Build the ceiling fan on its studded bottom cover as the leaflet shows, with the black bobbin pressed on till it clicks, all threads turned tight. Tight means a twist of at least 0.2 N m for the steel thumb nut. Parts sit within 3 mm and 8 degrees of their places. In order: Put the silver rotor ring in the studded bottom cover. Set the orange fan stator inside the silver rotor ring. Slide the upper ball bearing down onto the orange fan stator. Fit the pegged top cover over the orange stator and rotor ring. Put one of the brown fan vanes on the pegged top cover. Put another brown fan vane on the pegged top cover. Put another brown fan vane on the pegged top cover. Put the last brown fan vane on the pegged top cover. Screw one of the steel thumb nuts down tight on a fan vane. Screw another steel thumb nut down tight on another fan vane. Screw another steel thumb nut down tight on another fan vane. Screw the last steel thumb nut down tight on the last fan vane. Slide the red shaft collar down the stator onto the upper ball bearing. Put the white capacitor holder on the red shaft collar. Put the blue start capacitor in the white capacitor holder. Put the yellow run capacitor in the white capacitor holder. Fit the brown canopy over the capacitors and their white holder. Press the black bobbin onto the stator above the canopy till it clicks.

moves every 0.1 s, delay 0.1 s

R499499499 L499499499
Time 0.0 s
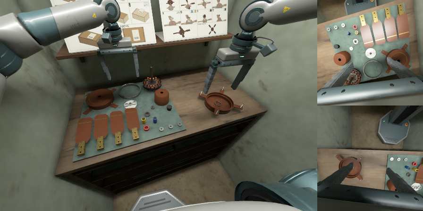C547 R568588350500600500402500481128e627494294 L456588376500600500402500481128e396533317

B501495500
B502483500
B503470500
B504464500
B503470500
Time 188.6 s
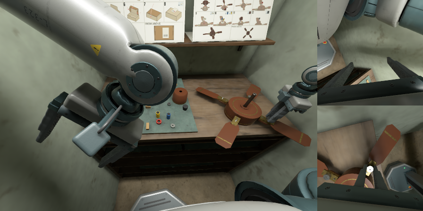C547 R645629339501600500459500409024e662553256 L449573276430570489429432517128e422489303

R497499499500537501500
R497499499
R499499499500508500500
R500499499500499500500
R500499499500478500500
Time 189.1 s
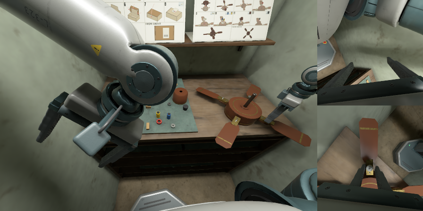C547 R644629339500600499420499440038e663553256 L449574277430570489429432517128e423489304

R499498499500455500500
R499498499501436500500
R499498499501427500500
R499498499501425500500
R499499499500424500500e501504501
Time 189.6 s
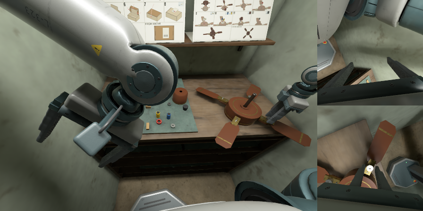C547 R644629339500600500464500407038e663553256 L449574277430570489429432517128e423489304

R499499499500424500500
R499499499500424500500
R500498499500424500500
R499498499500424500500
R499498499501424500500
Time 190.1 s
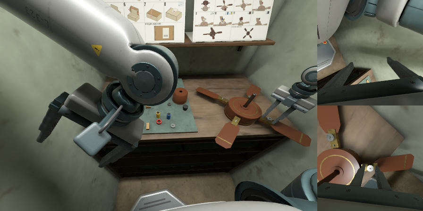C547 R644629339500600500561500421038e663554256 L449574277430570489429432517128e423489304

R499498499501424500500
R499499499501423500500
R499498499500423500500e500501502
R499499498500424500500
R500499499500424500500
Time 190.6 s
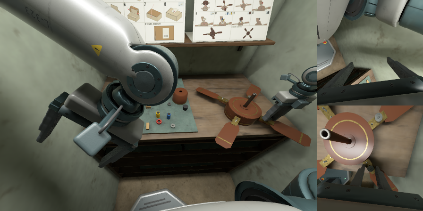C547 R644629339500600501599500513038e663553256 L449574277430570489429432517128e423489304

R500499498500424500500
R500498499500424500500e500502503
R499498498500424500500
R499498499500424500500
R499499499500424500500
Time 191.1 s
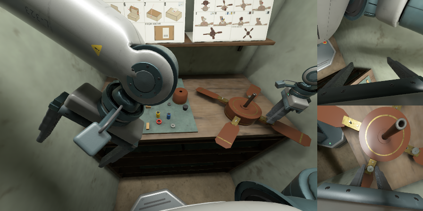C547 R645629339500600500540500592038e663553256 L449574277430570489429432517128e423489304

R499498499500423500500
R499499499500423500500e500502503
R499498499500424500500
R499499499500424500500
R499498499500425500500
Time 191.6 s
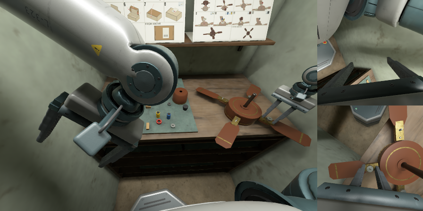C547 R644629339499600500441500581038e663553256 L449573277430570489429432517128e423489304

R499499498500431500500
R499498499500442500500e501503500
R499499499500461500500
R499498499
R499499499500491500500
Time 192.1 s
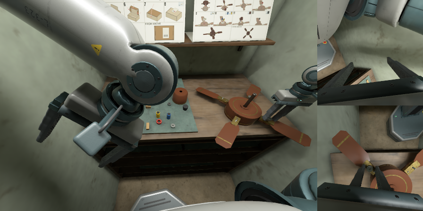C547 R644628339500600499400500507038e663553256 L449573277430570489429432517128e423489304

hold
hold
hold
hold
R500498499500501500462
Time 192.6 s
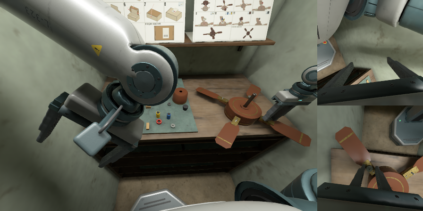C547 R644629339500600499400499499038e663554256 L449574277430570489429432517128e423489304

hold
R498498499
hold
R498498499501512500500
R498499499501534500500
R498499499500555500500
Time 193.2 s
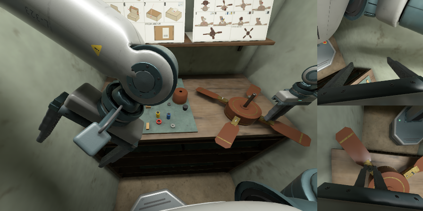C547 R644629339500600499400500502023e662554256 L449574277430570489429432517128e423489304

R498499499500569500500
R498499499500574500500
R498499499500576500500
R499499499500577500500e501504501
R499499499500577500500
